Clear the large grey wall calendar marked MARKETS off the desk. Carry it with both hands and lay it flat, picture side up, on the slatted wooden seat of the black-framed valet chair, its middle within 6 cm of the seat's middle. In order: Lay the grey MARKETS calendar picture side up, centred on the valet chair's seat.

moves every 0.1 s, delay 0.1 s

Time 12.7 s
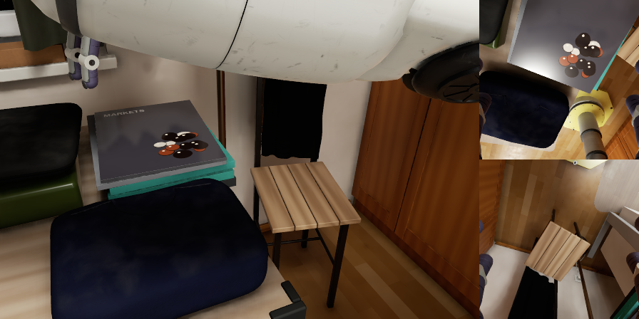C532 R611557447500600500426500433201t529383735i529616735m471616735r471384735e712422414 L453560439500600500574500567201t529617735i529383734m471383734r471617734e430490324

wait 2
R500501500e498497501 L500501500e500495499
Re497493503 Le500490499
Re496490504 Le500486498
Re495489504 Le500484498
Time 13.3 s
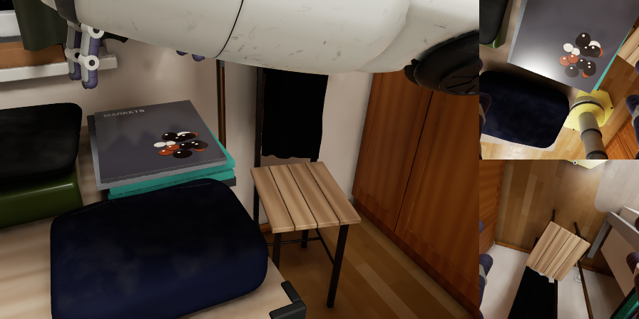C532 R611557447500600500426500433201t529383735i529616735m471616735r471384735e711419415 L453560439500600500574500567201t529617735i529383734m471383734r471617734e430486324

Re494487504 Le500482498
Re494486505 Le500480498
Re494486505 Le500480498
Re494487504 Le500481498
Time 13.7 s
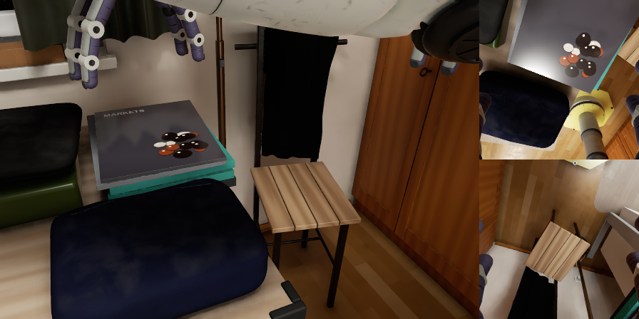C532 R611557447500600500426500433201t529383735i529616735m471616735r471384735e709414417 L453561439500600500574500567201t529617735i529383734m471383734r471617734e430478324

Re495488503 L500499500e500483498
R500499500e496490502 Le500487498
Re497493501
hold
